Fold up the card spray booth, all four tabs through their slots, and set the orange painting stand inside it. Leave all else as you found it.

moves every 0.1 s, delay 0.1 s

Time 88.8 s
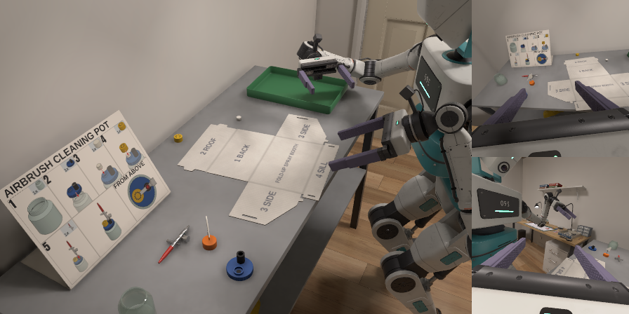C536 R577677582520507402402501480128e631702661 L558664476418550528533502594128e637692421

hold
B495500499
B482500496
B470500494
B467500493
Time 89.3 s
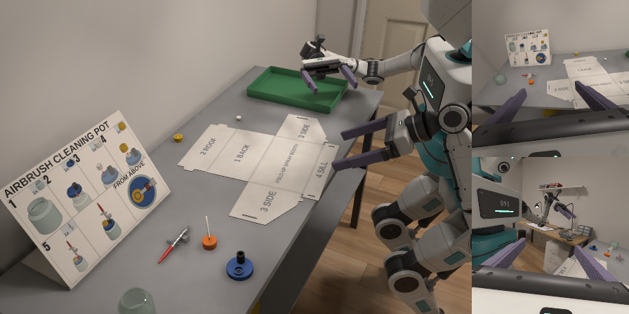C536 R584677582519507402402501481128e639702661 L564664476418550529534502594128e642692421

B476500495
hold
hold
hold
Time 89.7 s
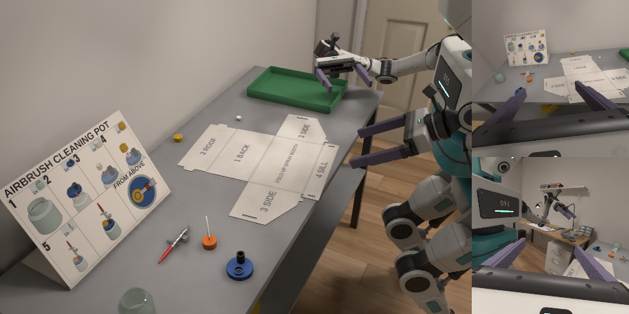C536 R591677583518507402402501482128e646702661 L570664477418550529535502594128e647692420

hold
hold
hold
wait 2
R500500498502500499500
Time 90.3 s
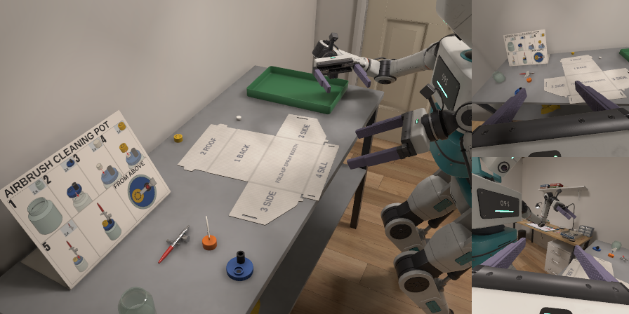C536 R590677583518507402402501482128e646702661 L570664477418550529535502594128e647692420

R499501495504499497500
R499502492505499496500
R498503489507500495500
R498503487509500494500
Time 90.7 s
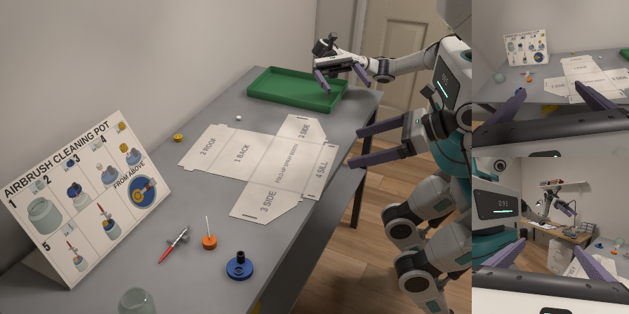C536 R590677580520512403402507481128e643700661 L570664477418550529535502594128e647692420

R498503485512500492500
R498505484514501491500e485482502
R497506484515502491500e485479503
R496508485517504491500e484477502
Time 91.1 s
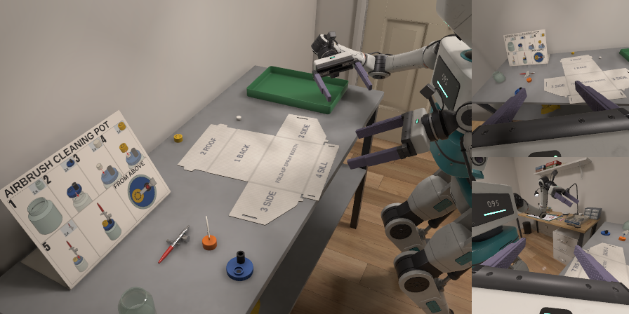C536 R589679573522529407404522484128e636693661 L570664477418550529535502594128e647692420

R495509486519506491500e484474502
R494509488520508491500e484472501
R492510492521510492500e485470501
R490511495522513492500e487468501
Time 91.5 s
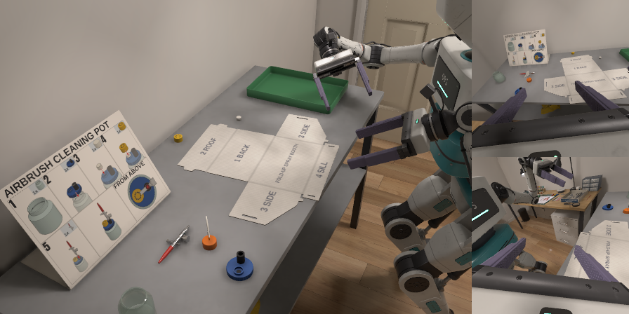C536 R587683567518552417407536502128e629681661 L570664477418550529535502594128e647692420

R487511499522517493500e489465501
R485509503521519495500e492462502
R483508509520521497500e494462501
R481506513520523499500e496461501
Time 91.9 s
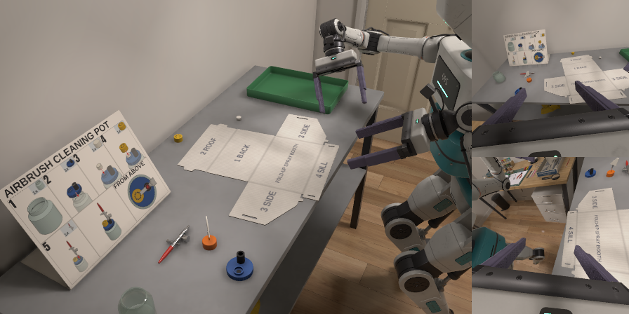C536 R581688568504576436415537538128e625665661 L570664477418550529535502594128e647692420

R479503518518526501500e500461501
R478499523516527503500e503459500
R476495527514528505500e506460500
R476492530512528506500e508462499
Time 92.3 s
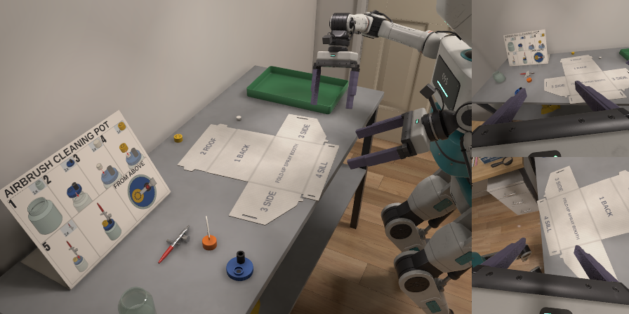C536 R572689576481590461437519575128e626647661 L570664477418550529535502594128e647692420

R477488532510528508500e510464499
R478484535508528510500e513465499
R480481536506527511500e515467499
R482478536504525512500e516471499
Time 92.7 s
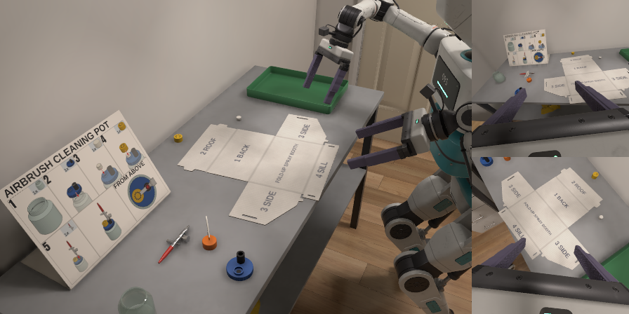C536 R561683590457589487473502596128e631632661 L570664477418550529535502594128e647692420

R484477535503523513500e517473499
R487476534502522513500e517475498
R490476531501520512500e517478498
R492477529500517512500e516481498
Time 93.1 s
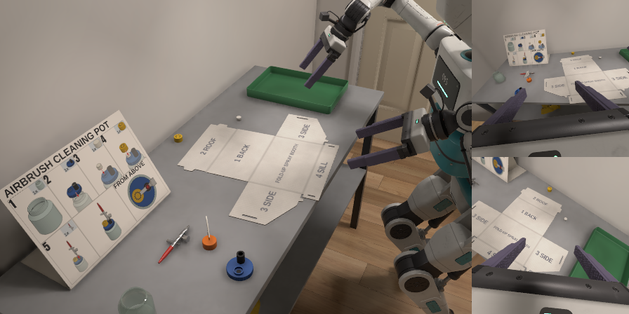C536 R554672605440579507508497600128e639621661 L570664477418550529535502594128e647692420

R493478527499515511500e515484499
R495480524499513510500e514486499
R497483520499511509500e512489498
R498485515499509507500e510491498
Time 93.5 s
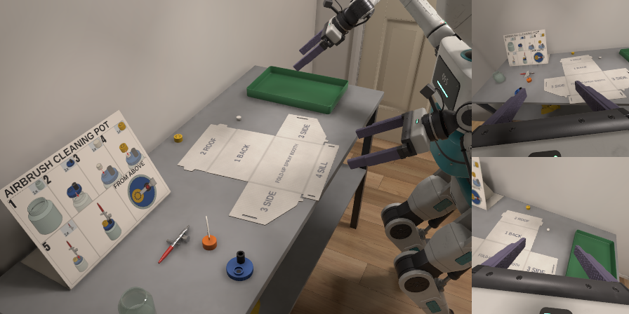C536 R551663616431569520529502596128e645615661 L570664477418550529535502594128e647692421

R499489512500506505500e507494499
R499493508500504504500e505496500
R500496505
R500499502500501500500
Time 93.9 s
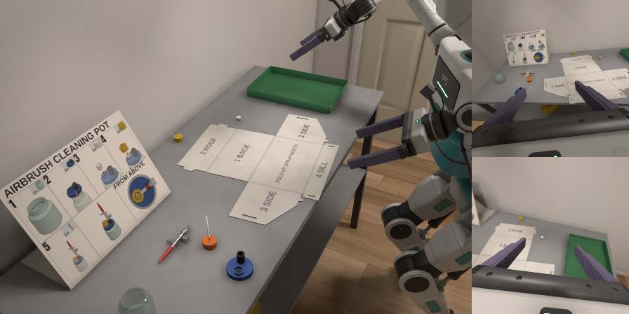C536 R550659621427564525537506593128e648614661 L570664477418550529535502594128e647692420

R500500500
hold
hold
R500500500500500500472 L480495500500501498472
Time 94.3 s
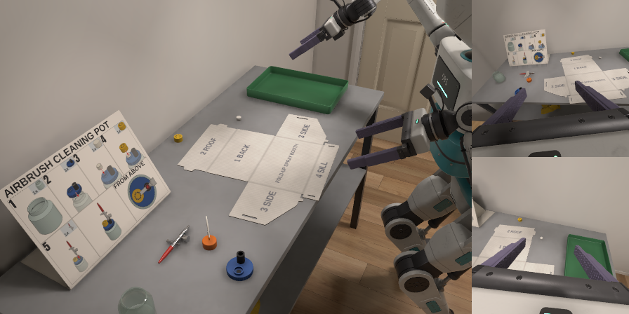C536 R550659621428564525538506592128e648613661 L570664477418550529535502594128e647692420

L460491499500501497500e487467492
L450490499500500496500e477467498
L448490502500500496500e464477510
L443491508501501496500e453489524
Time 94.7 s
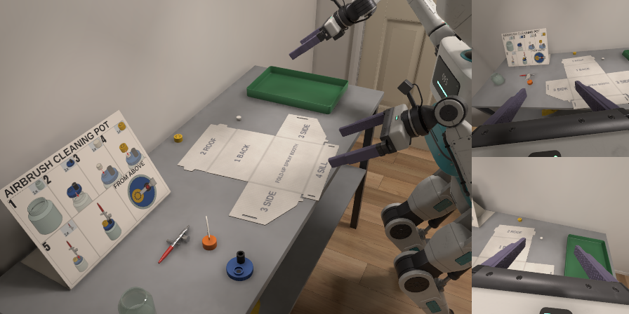C536 R550659621428564525538506592109e648613661 L553660476422554530536500593128e637679420

L438493514501501496500e447492535
L437495520500500496500e449490540
L439497524499500497500e454487543
L440499528500500497500
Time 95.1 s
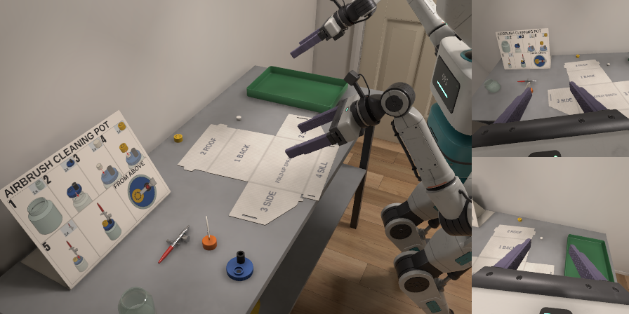C536 R550659621428564525538506592100e648613661 L527658482426560532537496593100e614674436

L442502530500500497500
L450503529500500497500
L460503526500500498500
L477501516
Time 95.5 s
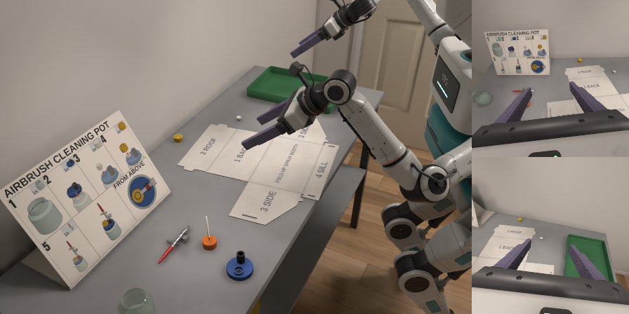C536 R550659621428564525538506592100e648613661 L503659493431564533538494592100e601665453

L492500506
L499500500500500501500
hold
hold
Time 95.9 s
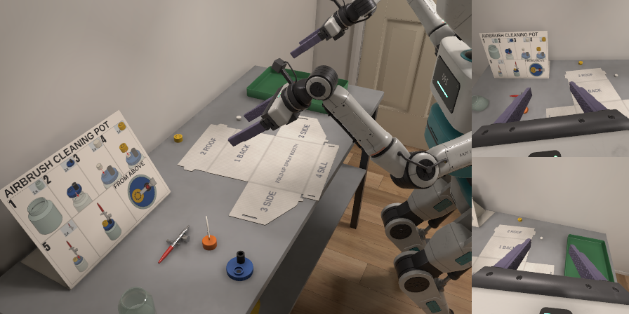C536 R550659621428564525538506592100e648613661 L499659495430564533538494592100e600665455

hold
R500504500e500504500 L500503500e499503502
R500510500e500510500 L500510500e499509502
R500517500e501516500 L500517501e500516501
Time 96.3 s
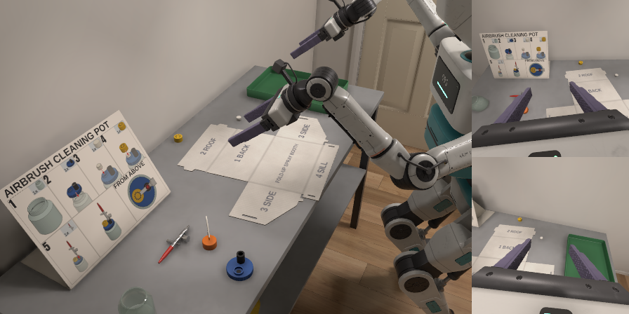C536 R550661621428564525538506592100e648615661 L499661496430564533538494592100e600667455

R500521500e500520500 L500522500e500521500
R500526500e499523501 L500526500e501524499
R500525500e499523501 L500525500e501523499
R500522500e500521500 L500522500e500521500
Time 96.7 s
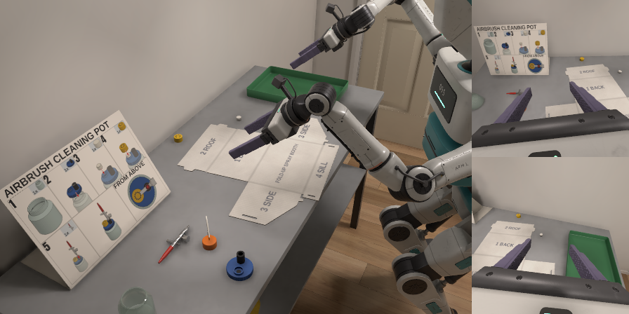C536 R550672621428564525538506592100e647625661 L499672496430564533538494592100e600677455

R500519500e500520500 L500520500e500519501
R500519500e500520500 L500520500e500519501
R500520500e500520500 L500520500e500519501
R500519500e501520500 L500519500e500519501
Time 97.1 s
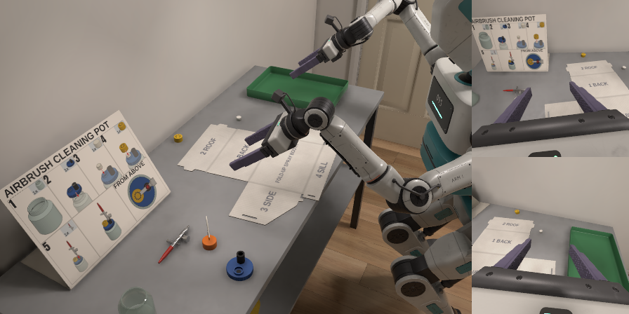C536 R550681621428564525538506592100e647634661 L499681496430564533538494592100e600686455

R500519500e501520500 L500519500e500519501
R500519500e500520500 L500519500e500519501
R500519500e500519500 L500519500e500518500
R500519500e500519500 L500519500e500518500
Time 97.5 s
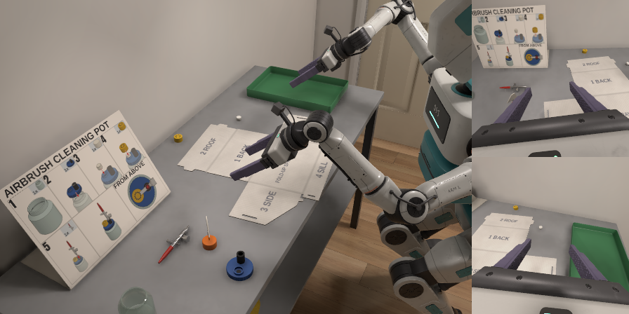C536 R550689621428564525538506592100e647642661 L499689496430564533538494592100e600694455

R500516500e501518499 L500516500e499517501
R500510500e502515499 L500510500e499512502
R500504500
hold
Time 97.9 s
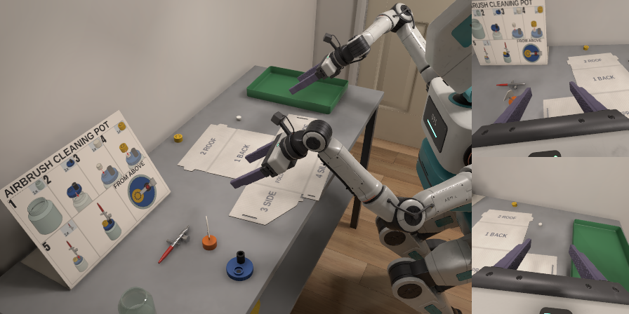C536 R550694621428564525538506592100e648648661 L499694496430564533538494592100e600700455

hold
L500502500
R500501500
R500506500 L500506500
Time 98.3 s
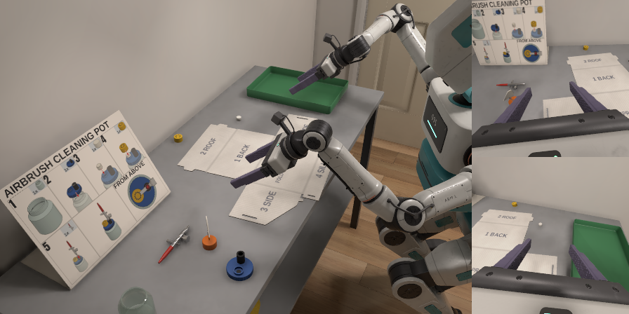C536 R550694621428564525538506592100e648648661 L499694496430564533538494592100e600700455

R500521500 L500521499
R500538500 L500539499
R500552500 L500552499
R500557500e484525508 L500556499
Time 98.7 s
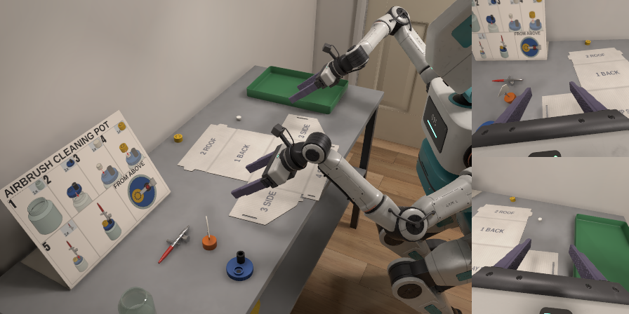C536 R550709621428564525538506592100e644653663 L499709495430564532538494592100e603709451

R500551500 L501551500500500499500
R501541500 L501541500
R501527499 L501528500
R500516499e494511502 L500517500
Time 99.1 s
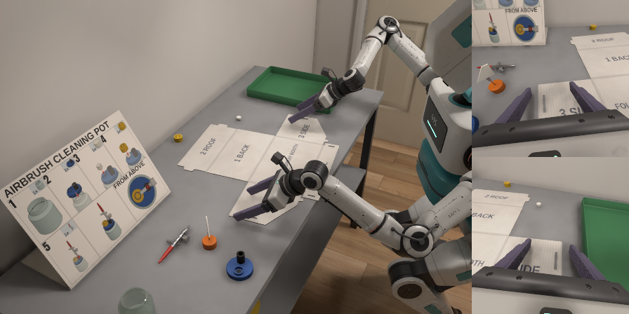C536 R550727621428564525538506592100e638662664 L500727495431565532538494592100e608719449

R500507500
hold
hold
R497503494 L503503506
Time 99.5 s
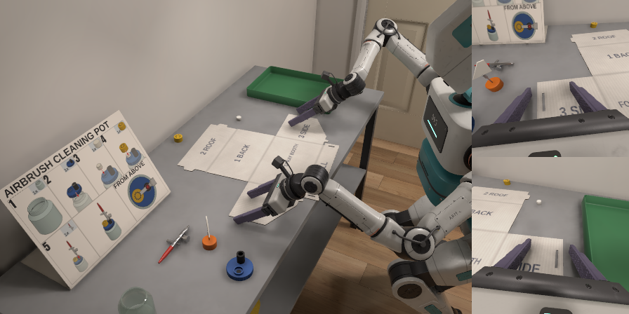C536 R550727621427563526538506592100e637663664 L500728495430564532538494592100e608720449

R494501489 L505502511500500499500
R494500487 L505500513
R496498491 L504498509
R497491494 L504492505
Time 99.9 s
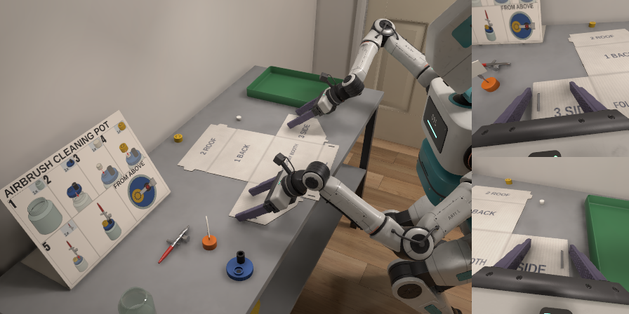C536 R549728617428564526538505592101e634662661 L501728499430564531537495593101e608720449

R498483494499498501500 L507483503501500500500
R499472491499496501500 L514473502501498500500e498494499
R499466487499494501500 L522467501501497499500
R497462480499493501500e508484496 L532463501501495499500
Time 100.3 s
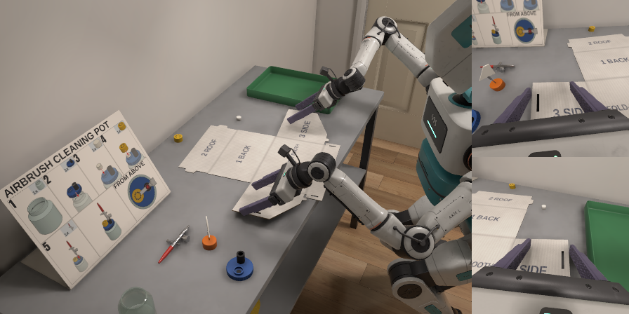C536 R549717615427564524535505594101e637659661 L506717497429564528533495594101e608717448

R497462474499491500500e506483494 L541463501501494499500
R499466469498490500500e504486494 L546468502502493499500
R500473468498489500500e503490494 L546474502502492498500
R501481471498490500500 L543483499501492498500
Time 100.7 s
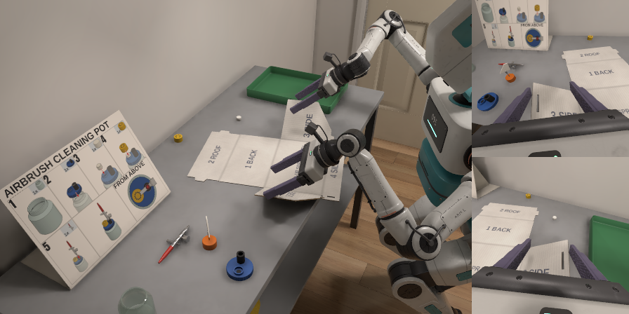C536 R549703605425564515523504597101e639652658 L524702497425563519521496598101e609713443

R503490477498491500500 L538492495501493498500
R505505488498492500500 L531505486502494498500
R507518501498493500500 L524518479502495498500
R506528508498494499500 L516528477501497498500
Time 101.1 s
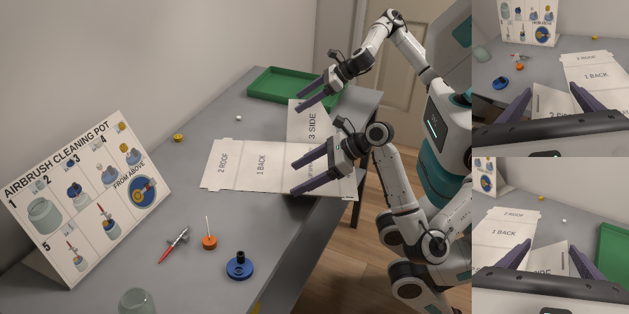C536 R551703601423563507513504599101e641654661 L538703490423563511511495599101e615714437

R504532511 L509532480501499498500
R503534512e506518515 L504535483
R503531513e507516513 L501531486
R503512512e510510511 L499512488501500499500
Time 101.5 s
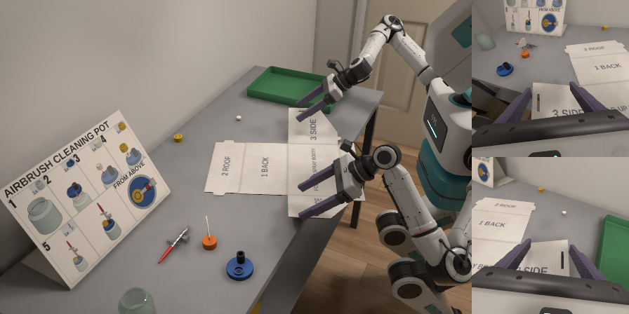C536 R552716607423564504510505599100e643662667 L540716482424564511510495599100e627720428

R500491512498499500500e513504509 L500492490500500499460
R488477511495499501500e511501506 L507482502497500498460
R473474510492498501475e505501503 L516485517494501497460
R456479505487497502500e493503498 L526494530494502495500e477488516
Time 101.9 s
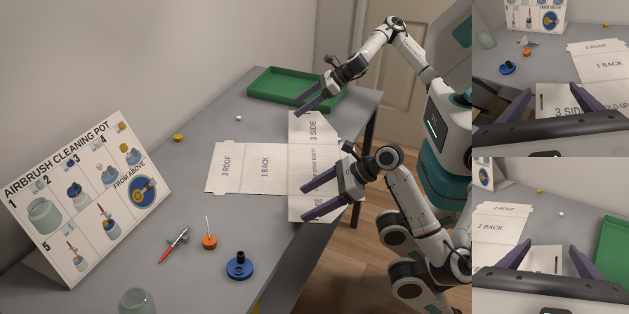C536 R546709612423564498508512599100e647663670 L543711484426567509510498599088e623717430

R443485498484496503500 L535503536497503494460e484482509
R437493492483496503500 L538509538499503494460e488478505
R436497489483496503500 L539511538499503494460e487476506
R436500488483496504500 L539512538499503493473e485473509
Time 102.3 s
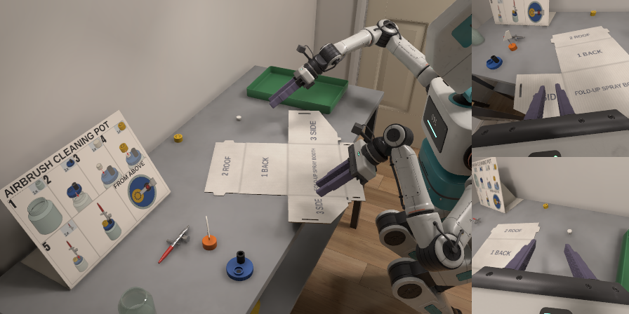C536 R520705608422559478502537593075e635666664 L559714500432573509514501599005e616708434

R437501487483496504500 L539512538500504493500e485473512
R440504484483496504500 L536514537500504494500e485474515
R444508480484496504500 L530517534500503495500e486475517
R455518475487497503500 L519522528500502496500e490480513
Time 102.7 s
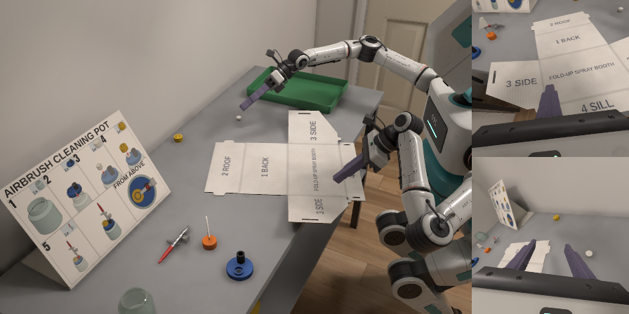C536 R494706600422548459494559581075e618679651 L573720517438578511518501598000e609696440

R468525470490498502500 L509525520e494490509
R478525470493499502500 L504522511e497498504
R484522475495499502500 L502517504
R491512485 L500509501
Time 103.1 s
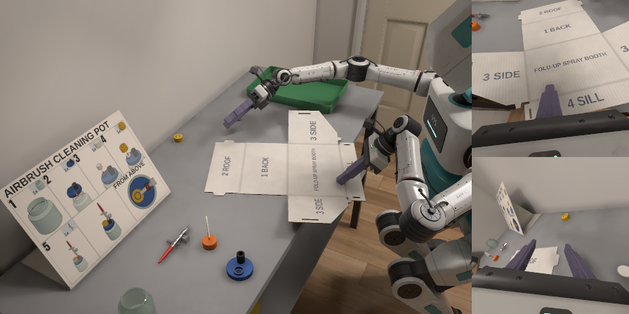C536 R484716588423541452491568573075e609691639 L575729522439579511519500598000e607694442

hold
L500501500
hold
hold
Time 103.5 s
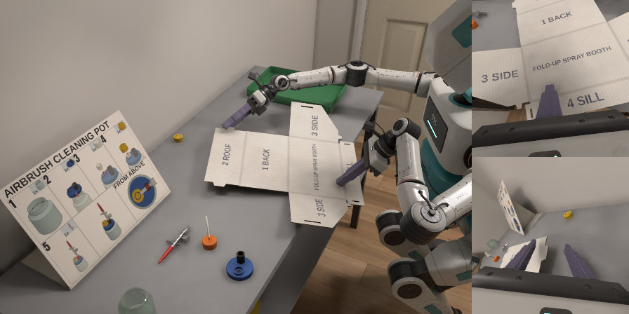C536 R483717587422541452491568572075e608692637 L576730522440579512519500598000e607695442

hold
R498500488500499500500
R496500476
R495501472500499500500
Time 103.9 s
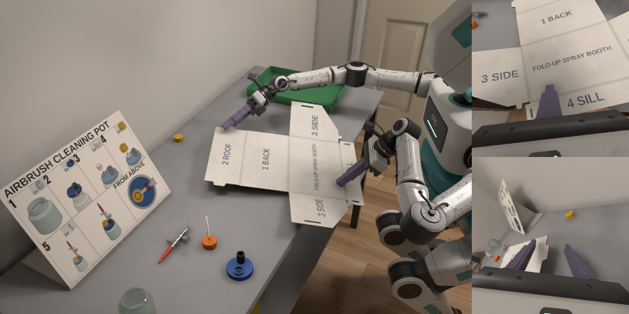C536 R483717582423541451490568572075e607692634 L576730522440579512519500598000e607695442

R495500478500499500500 L500499500500500500500
R498500487 L498489503500500503500
R500499495 L493477508501501506500
R501498499500499500500 L476473522503503509500
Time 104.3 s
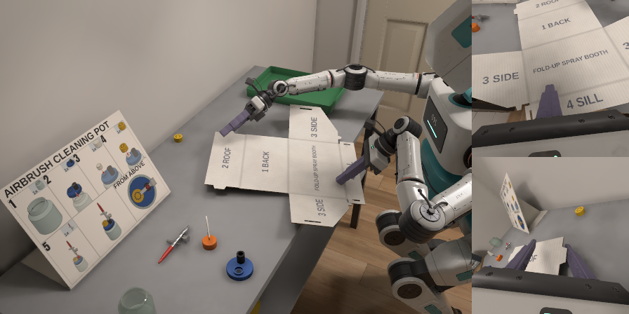C536 R482717576423541450489568572075e606691630 L574725524436576512520501598000e606693444

R501498500 L458477538504505512500
R501499500501499501500 L448487550504506513500
R501497500 L447498553504507513500e486508528
R502496500501498501500 L459514540503506511500
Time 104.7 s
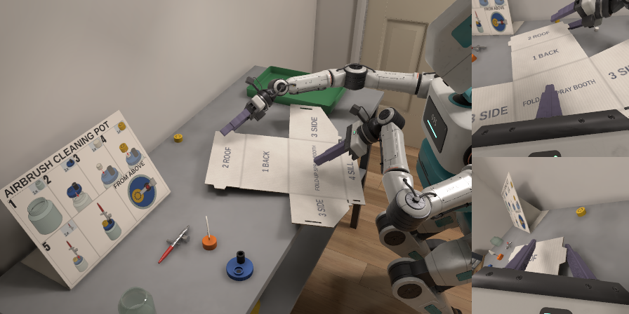C536 R482716576424540449488568573075e606691630 L553719543426563522528500596000e600694455

R503493499501497501495 L475525524503504509500
R507486499502495503500 L489526511
R511479498504492505491 L497522504
R516473497506489506500 L500516500
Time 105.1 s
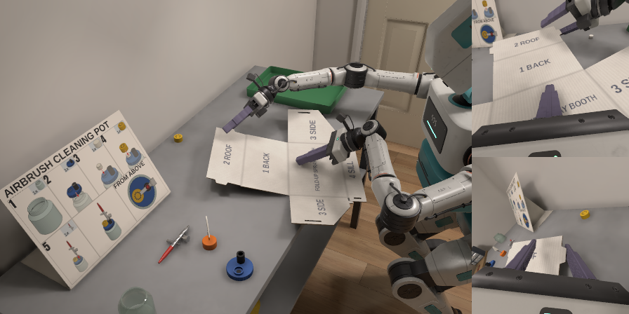C536 R485710575426539445479564574066e607690633 L546727549421555526531500595000e599701457

R520470496506488506495 L502514499
R524471495507487507500 L501515498
R528472496508486507494
R531473495508485507500
